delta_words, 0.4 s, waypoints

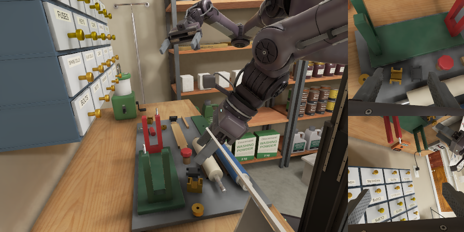R 9 33 707, -36 45 -82, 89 -11 -45, 110. L 49 253 397, -58 80 11, 20 0 98, 67. Base. Camera 371, -2 38 93, 100 7 0

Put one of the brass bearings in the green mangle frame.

R right 0 L right 3 down 39 near 19 tipaway 0 close 30 B500500500
